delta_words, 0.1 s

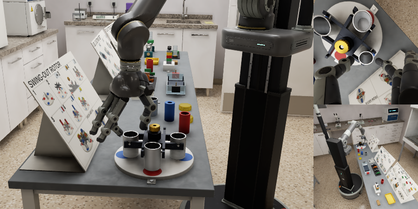R -69 412 951, 0 100 0, -83 0 -56, 58, tips 0 -44 176, 30 111 168, 0 37 178, -30 106 170. Base. Camera 519, 1 34 94, 100 -2 0

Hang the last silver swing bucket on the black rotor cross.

R right 2 up 22 away 14 cw 2 close 1t500501500i500511491m500502500r500514490 B500500500
